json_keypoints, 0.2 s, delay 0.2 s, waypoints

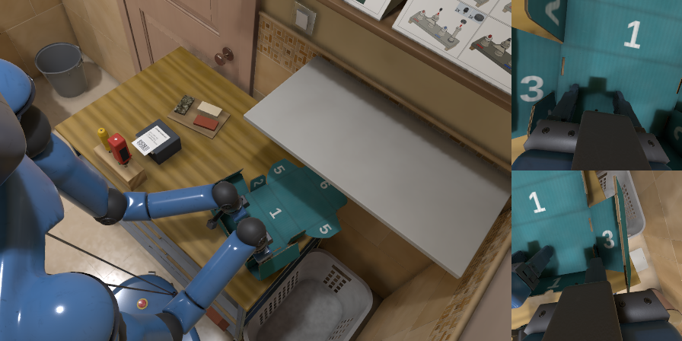R 494 -80 86, 20 1 -98, 5 -100 0, 0. L 520 82 18, 29 1 -96, 5 -100 0, 66. Base. Camera 211 -401 1241, 31 43 -85, 87 -49 7
{"right": {"points": [470.6, -81.3, 204.0, 494.0, -70.1, 86.4, 495.0, -90.1, 86.4]}, "left": {"points": [485.6, 80.4, 133.1, 521.9, 39.0, 18.2, 517.9, 124.6, 18.1]}, "base": [0.0, 0.0, 0.000]}

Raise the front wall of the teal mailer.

{"right": {"points": [491.7, -79.0, 234.5, 513.0, -68.1, 116.5, 514.0, -88.1, 116.5]}, "left": {"points": [486.1, 81.9, 121.4, 521.1, 40.0, 6.2, 517.3, 125.7, 5.9]}, "base": [-0.4, 0.1, 0.000]}
